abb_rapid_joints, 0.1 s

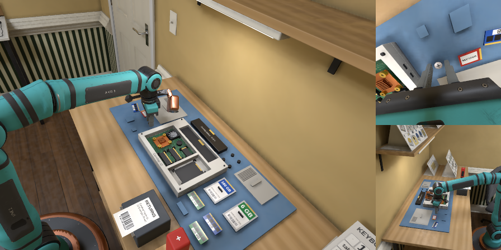R joints 1 1 102 0 77 25, 661 -11 31, 0 0 -100, 44 90 0, 30. Base. Camera 134 -617 743, 60 44 -67, 65 -75 8
MoveAbsJ [1.0,0.7,102.1,0.0,76.9,25.4], vmax, fine, tool0;
g_MoveTo 29.8;
Set_base [0.0,0.0,0.0];

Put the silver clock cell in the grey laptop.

MoveAbsJ [1.0,0.7,102.3,0.0,76.7,25.4], vmax, fine, tool0;
